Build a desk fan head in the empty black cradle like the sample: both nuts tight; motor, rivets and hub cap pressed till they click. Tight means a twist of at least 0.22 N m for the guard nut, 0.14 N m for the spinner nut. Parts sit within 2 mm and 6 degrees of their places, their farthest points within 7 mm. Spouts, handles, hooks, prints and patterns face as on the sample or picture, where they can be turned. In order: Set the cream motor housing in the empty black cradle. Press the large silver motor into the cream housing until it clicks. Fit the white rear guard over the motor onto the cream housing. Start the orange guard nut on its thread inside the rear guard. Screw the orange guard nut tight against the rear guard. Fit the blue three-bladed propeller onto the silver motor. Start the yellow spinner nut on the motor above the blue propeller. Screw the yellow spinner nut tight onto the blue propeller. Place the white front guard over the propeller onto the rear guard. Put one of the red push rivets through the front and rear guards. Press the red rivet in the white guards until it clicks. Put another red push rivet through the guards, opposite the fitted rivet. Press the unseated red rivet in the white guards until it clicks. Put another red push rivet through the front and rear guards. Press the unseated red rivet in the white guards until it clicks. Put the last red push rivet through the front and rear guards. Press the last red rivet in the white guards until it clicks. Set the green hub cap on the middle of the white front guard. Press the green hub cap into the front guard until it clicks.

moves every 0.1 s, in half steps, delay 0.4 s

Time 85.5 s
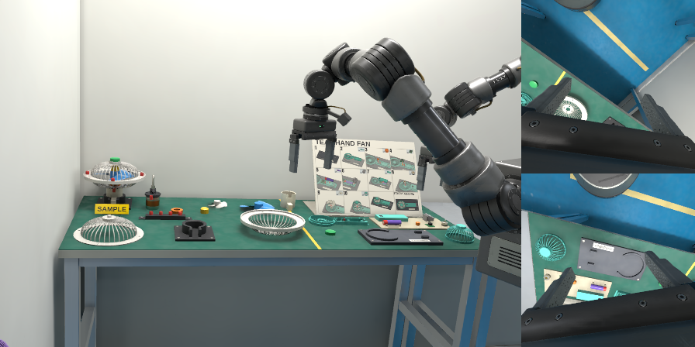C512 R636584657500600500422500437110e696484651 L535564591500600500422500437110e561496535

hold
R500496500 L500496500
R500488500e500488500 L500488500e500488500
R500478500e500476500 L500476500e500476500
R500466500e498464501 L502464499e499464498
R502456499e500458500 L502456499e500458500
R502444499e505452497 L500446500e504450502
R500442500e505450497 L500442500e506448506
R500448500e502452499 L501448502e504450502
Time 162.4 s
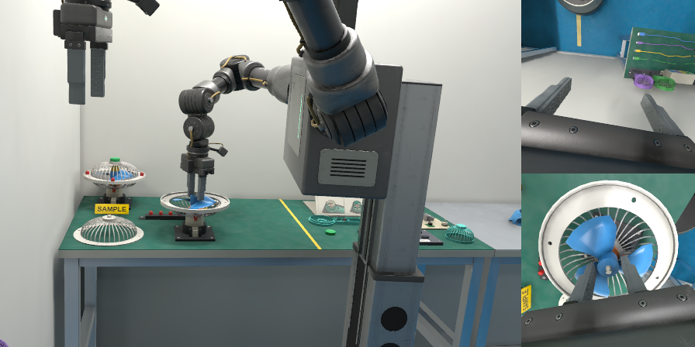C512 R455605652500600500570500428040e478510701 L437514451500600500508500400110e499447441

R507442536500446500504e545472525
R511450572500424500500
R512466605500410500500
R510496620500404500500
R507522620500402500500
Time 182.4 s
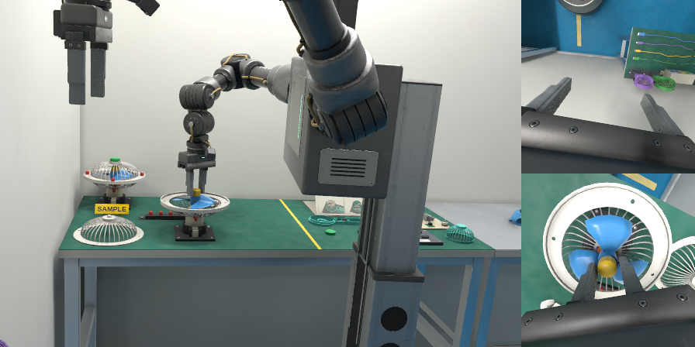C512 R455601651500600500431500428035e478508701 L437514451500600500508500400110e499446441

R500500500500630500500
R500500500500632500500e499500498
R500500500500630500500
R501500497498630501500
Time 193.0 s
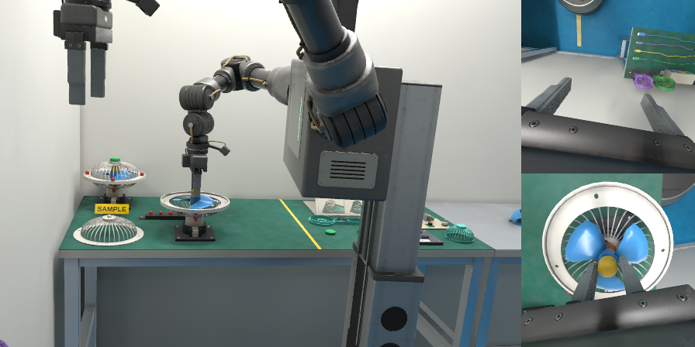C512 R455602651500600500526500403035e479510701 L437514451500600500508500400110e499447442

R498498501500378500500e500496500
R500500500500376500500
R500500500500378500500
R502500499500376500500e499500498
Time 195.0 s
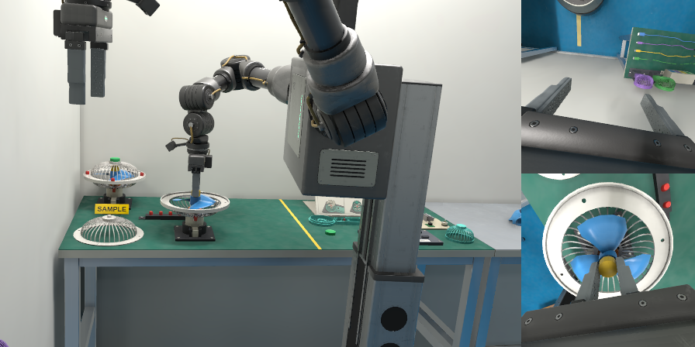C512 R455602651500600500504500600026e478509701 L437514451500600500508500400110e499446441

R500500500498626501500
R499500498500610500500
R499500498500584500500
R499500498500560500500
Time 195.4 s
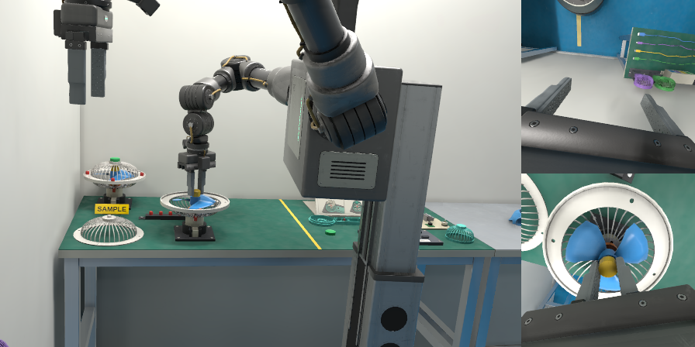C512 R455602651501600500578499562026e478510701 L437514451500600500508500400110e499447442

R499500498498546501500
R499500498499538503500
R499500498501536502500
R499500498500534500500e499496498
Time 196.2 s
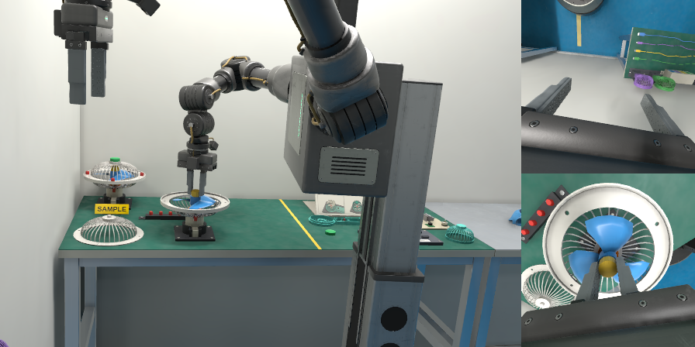C512 R455602651501600500596500472026e478510701 L437514451500600500508500400110e499446441

R499500498501534502500
R499500498500528500500
R500500500500496500500
hold
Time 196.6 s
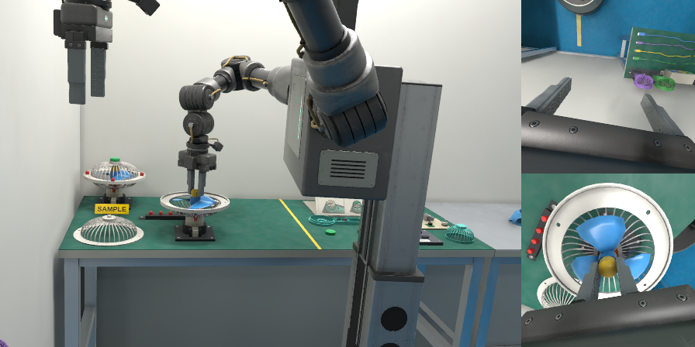C512 R455602651501600500586499450026e479510701 L437514451500600500508500400110e499447442

hold
hold
hold
R501500497500510500500
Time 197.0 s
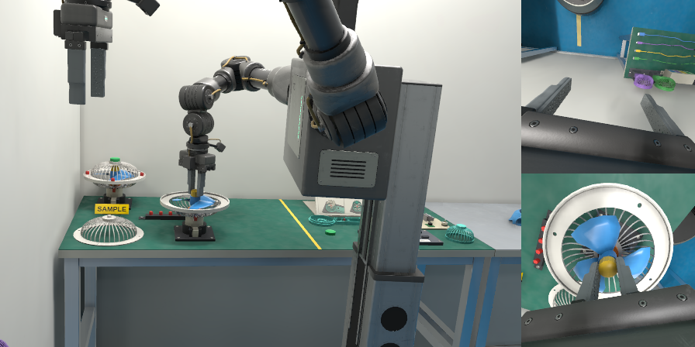C512 R455602652501600500582500442026e479510701 L437514451500600500508500400110e499447442

R501500497500522500500
R499500498500532500500
R499500498500532500500
R499500498500522500500
R499500498500510500500
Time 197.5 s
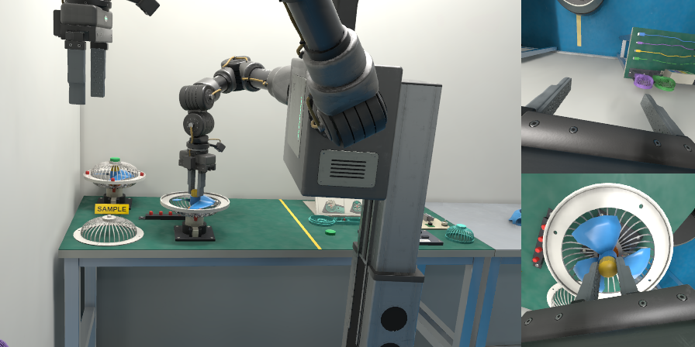C512 R455602651501600500580500440026e479510701 L437514451500600500508500400110e499447442

hold
hold
R499500498500502500510
R499500498500502500509
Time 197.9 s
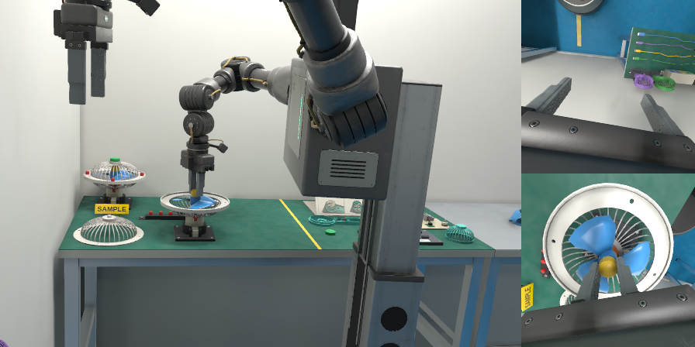C512 R455602651501600501569500428026e478510701 L437514451500600500508500400110e499447442

hold
hold
R500492500500500500519
R500478500
R487464494498492501500
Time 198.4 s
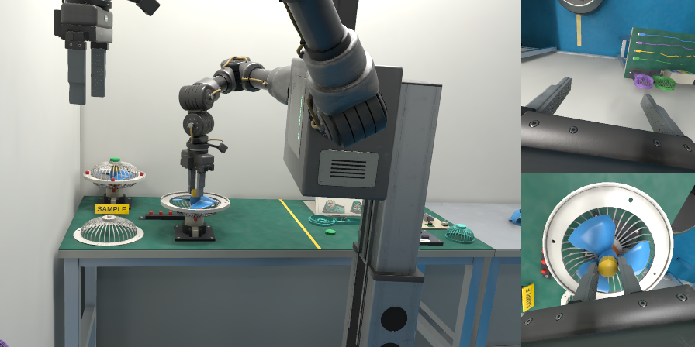C512 R455602651501600501569500427031e478510701 L437514451500600500508500400110e499447442

R462458487498478501500e483468485
R430470477500460500500e454456463
R400494468500444500500e431466440
R379518465500440500500e421490432
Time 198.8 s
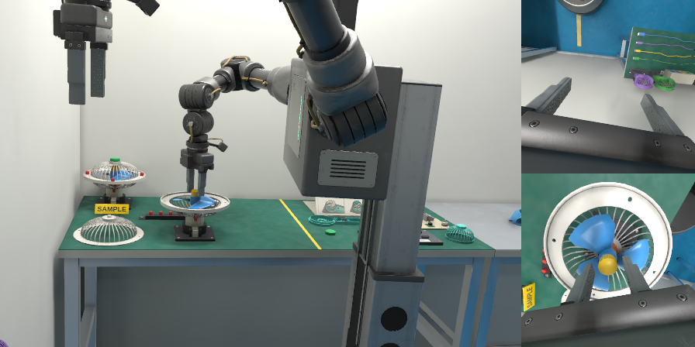C512 R455600651501600501568500427052e478510701 L437514451500600500508500400110e499447442

R373534467500444500500e419506422
R372540470500450500500e423520419
R375548470501456502500
R376548469499460503500
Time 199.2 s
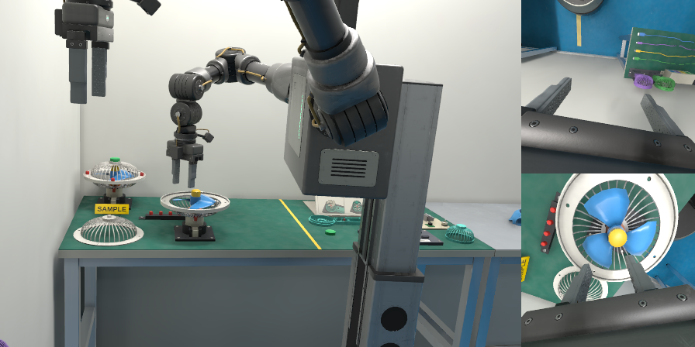C512 R443595647500600500584500445054e471503695 L438513451500600500508500400110e499447441

R379550470499464503500
R394548474499470503500
R420542481501478502500
R450534490501486502500
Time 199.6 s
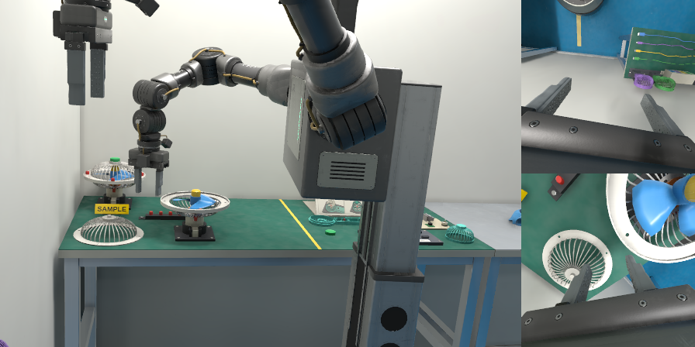C512 R420601642501600500597499475054e456506679 L437514451500600500508500400110e499447442

R478528495
R496520501
R501510502
hold
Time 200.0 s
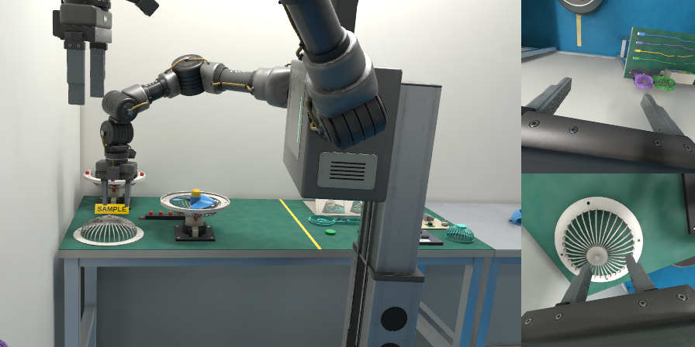C512 R398611636501600500600499498054e444513661 L437514451500600500508500400110e499447442

hold
hold
R499514506
R497526509
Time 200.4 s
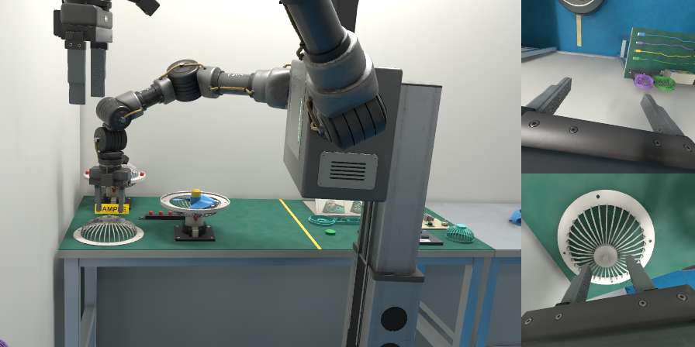C512 R394616635500600500600500502054e443516657 L437514451500600500508500400110e499447442

R497534509
R498528504
R500518500
R500506500500500500460
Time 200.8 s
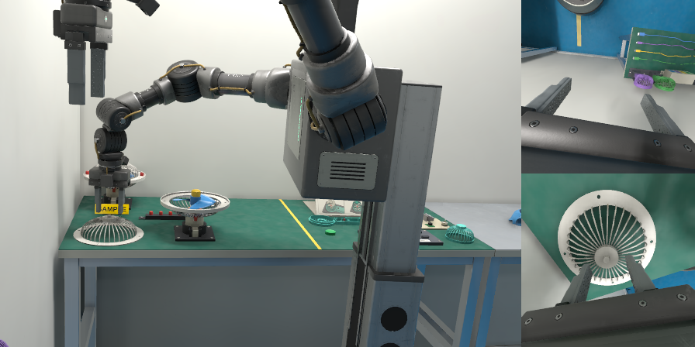C512 R393617636500600500600500502054e443517657 L437514451500600500508500400110e499447442

R500500500500500500460
R500498500500500500460
R500500500500500500460
R500500500500500500490
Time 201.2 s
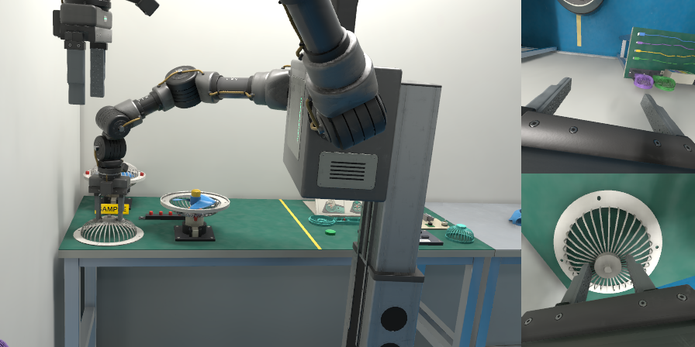C512 R393622636500600500600500502054e443521656 L437514451500600500508500400110e499447442

R500500500500500500490
R500496500500500500490
R500484500
R500466500e503470505
R500442500
R503422501
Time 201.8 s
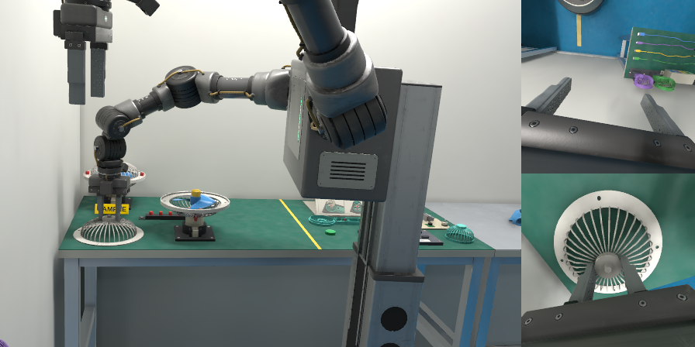C512 R393622637500600500600500502038e442521656 L437514451500600500508500400110e499447442

R514410503500498500500
R526404507500494500500
R552400513499492498500
R577396519499492498500e551424574
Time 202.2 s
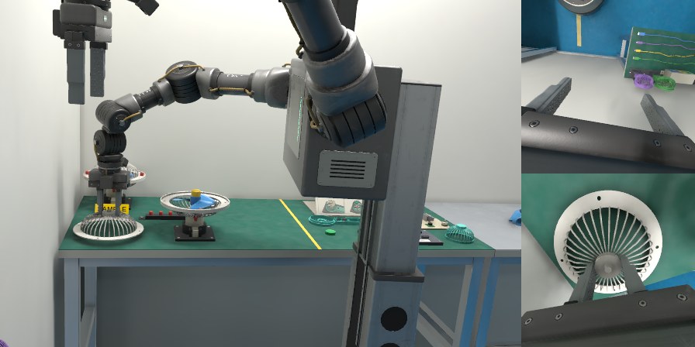C512 R393616637500600500600500502038e443516657 L437514451500600500508500400110e499447442

R600404525500494500500e565434587
R617418528500496500500e573448588
R628438530499496498500e579460587
R631456531499492498500e582460577
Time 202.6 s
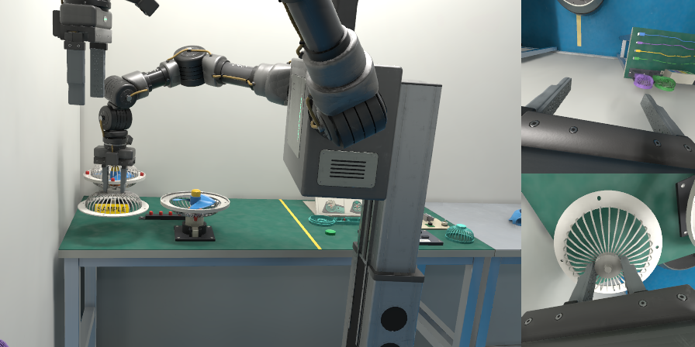C512 R398598638500600500600500505038e447504665 L437514451500600500508500400110e499447442

R625484530501480497500e574482568
R610508525501472497500e562504557
R574528518501474497500e536518536
R536534507499484498500
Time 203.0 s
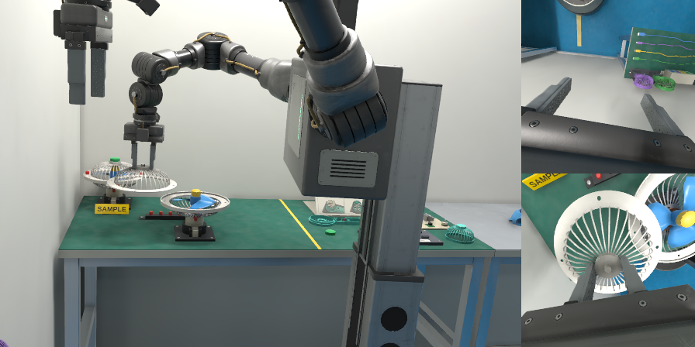C512 R419581643499600500600501509038e461492683 L437514451500600500508500400110e499447441

R511524502
R502510499
hold
hold
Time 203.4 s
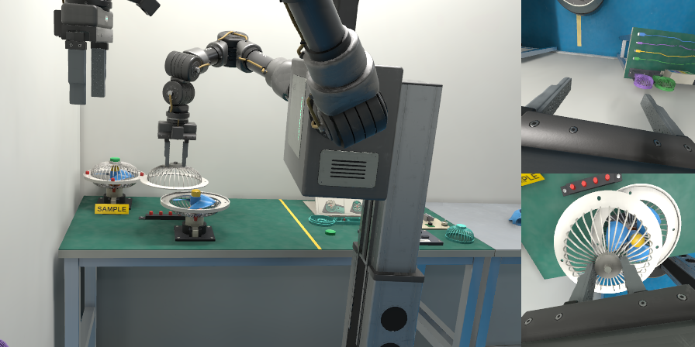C512 R440581648499600500597501523038e474491694 L437514451500600500508500400110e499447442

hold
R512504504
R523510506
R538518511
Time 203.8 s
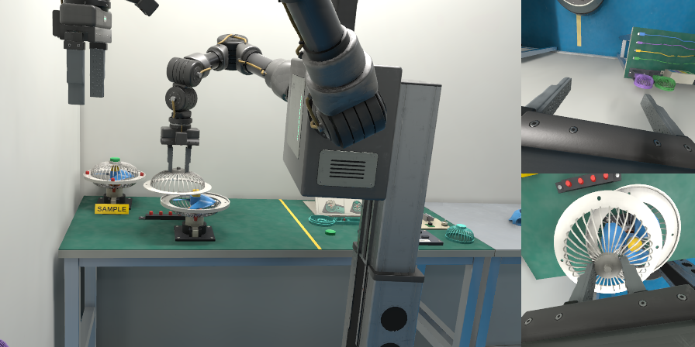C512 R441584648500600500596500526038e474493695 L437514451500600500508500400110e499447442

R548520514
R552526513
R547528512502498499500
R532532508
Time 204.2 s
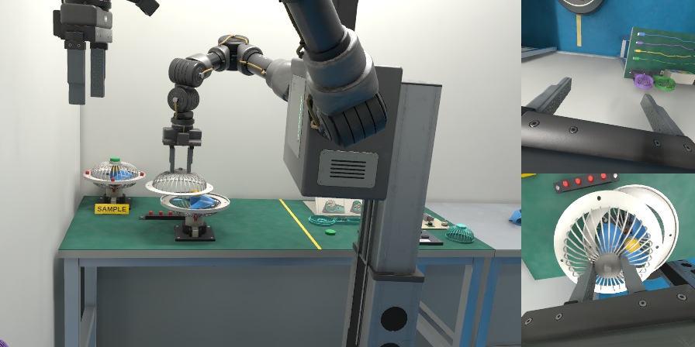C512 R444585648500600500597500526038e475494696 L437514451500600500508500400110e499447442

R517532503
R506528501
R500520500
R500510500
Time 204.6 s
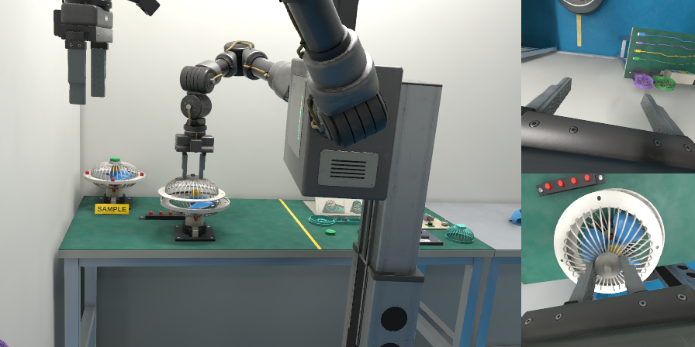C512 R453590651500600500596500526038e480498700 L437514451500600500508500400110e499447442

hold
hold
hold
R500500500500500500511
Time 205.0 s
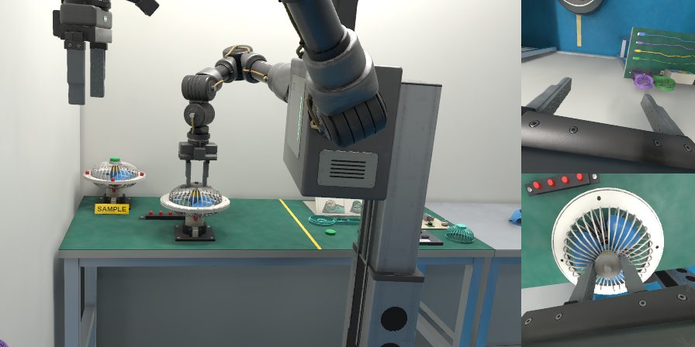C512 R455595651500600500596500527038e479502700 L437514451500600500508500400110e499447442

hold
hold
hold
R500496500
R500486500e502486499
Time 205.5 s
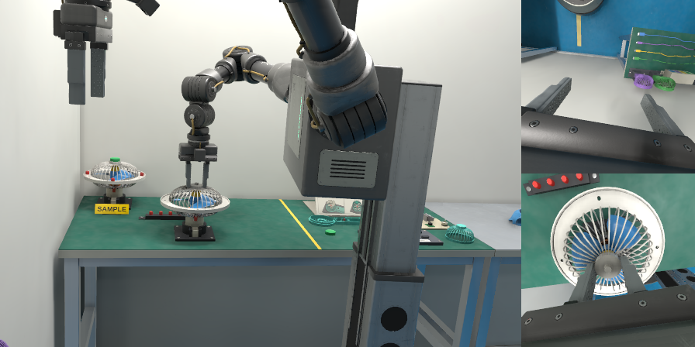C512 R455596651500600500596500527038e479502701 L437514451500600500508500400110e499447442

R499474503
R491464518497500499500
R482464541494500499500
R468486571492500498500
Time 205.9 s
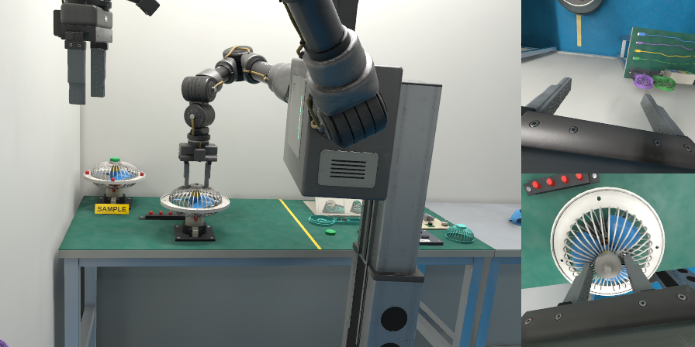C512 R455596652500600500596500527049e479502701 L437514451500600500508500400110e499447442

R459516597491500497472
R455548606491500497500
R455568602492500498500
R458588588492500498500
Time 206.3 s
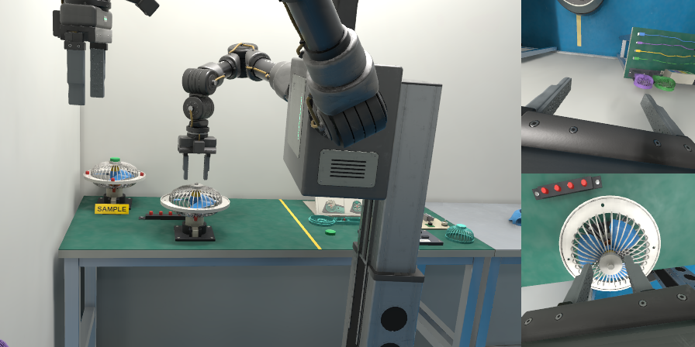C512 R453590655501600498596500527049e484499703 L437514451500600500508500400110e499447441

R462602573493500500500e481550493
R472610548494500499500e471558488
R483606525e470558487
R491584508498500501500
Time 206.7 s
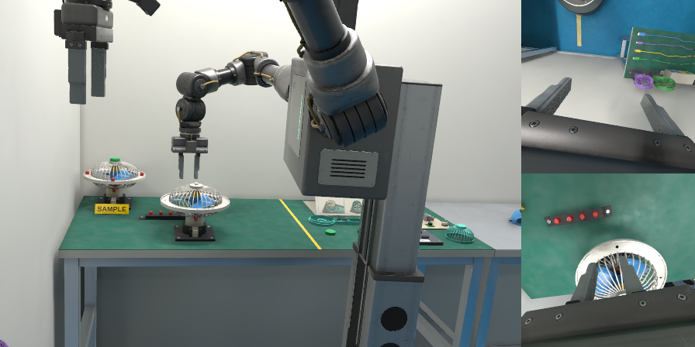C512 R445597674503600491596500527028e492506708 L437514452500600500508500400110e499447441

R498554501
R501526497
hold
hold
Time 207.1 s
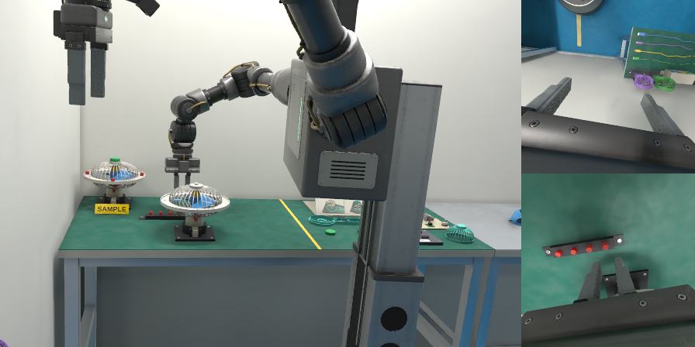C512 R439615685504599487596499527021e487516706 L437514451500600500508500400110e499447442

hold
hold
R499510503
R498520504
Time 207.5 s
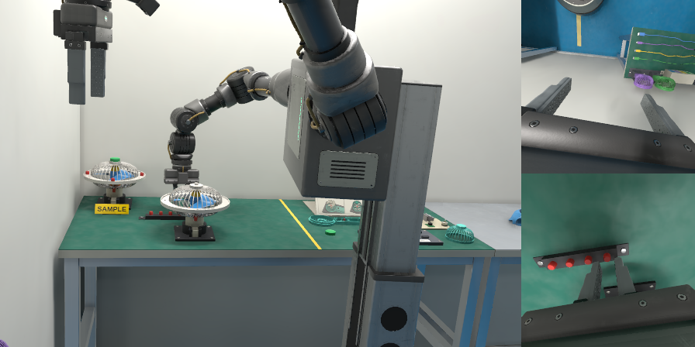C512 R439624685504599487596500527021e485519705 L437514451500600500508500400110e499447442

R498524504
R498520501500500500478
R500514500
hold
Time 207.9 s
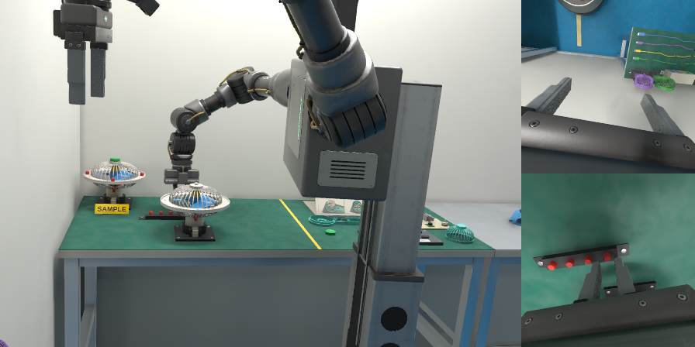C512 R439624685504599487596500527021e485520705 L437514451500600500508500400110e499447442

hold
hold
hold
R500496500
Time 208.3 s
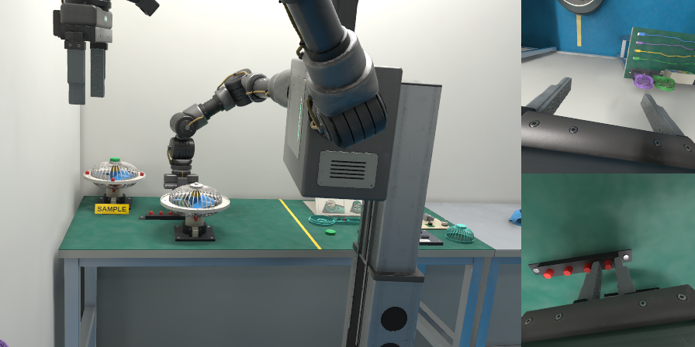C512 R438629686504599487596500527017e484522704 L437514451500600500508500400110e499447442

R500482500
R500460500
R503424498500502500500
R509392492
R525374476499506498500
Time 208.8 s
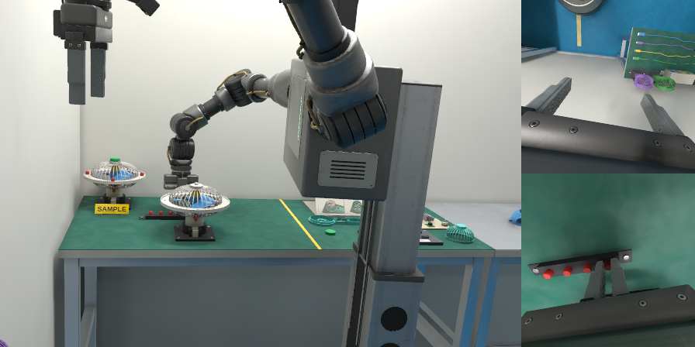C512 R439629686504599487596500527010e484522704 L437514451500600500508500400110e499447442

R543380460501510497500e549462520
R553414450501510497500
R552456449499508498500
R539498465
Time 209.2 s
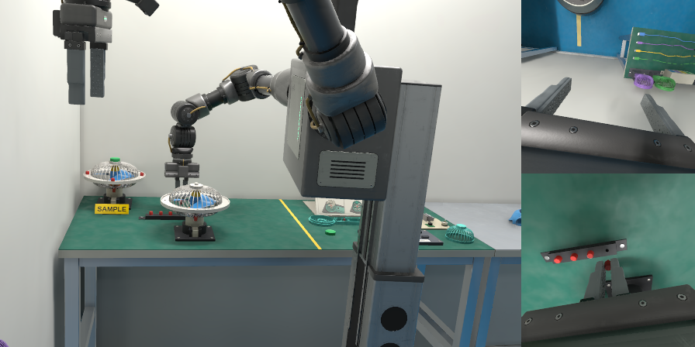C512 R439616685503599487597501526010e489516707 L437514451500600500508500400110e499447442

R518522483
R504522495500502500500
R501510497
hold
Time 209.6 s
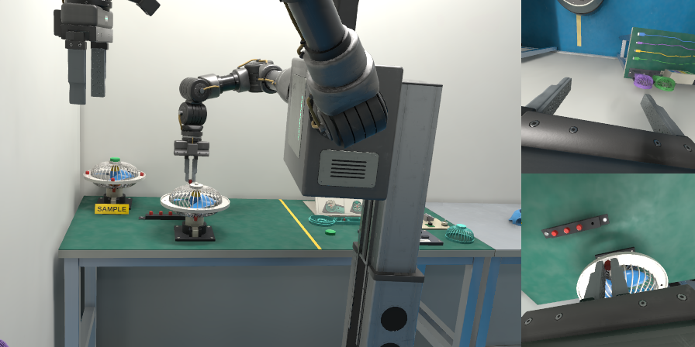C512 R448598676503599487598500520010e498512711 L437514451500600500508500400110e499447442

hold
hold
R500508500
R499518503
